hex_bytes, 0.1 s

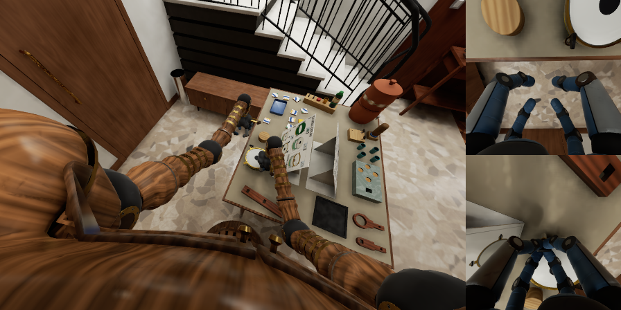R 212 940 451, 1 100 0, -73 0 68, 6, tips 0 -13 178, 13 -1 177, -1 12 177, -13 1 178. L 66 899 724, 0 100 0, 38 0 -93, 55, tips 0 37 178, 37 0 179, 0 -37 178, -37 0 178. Base. Camera 1018, 0 86 50, 100 0 0

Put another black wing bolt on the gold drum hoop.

7FF8007FA7F87F99AEFFF800800800800800800800800800800800800800800800800800800B87800800800800800800800800800800800800800800800
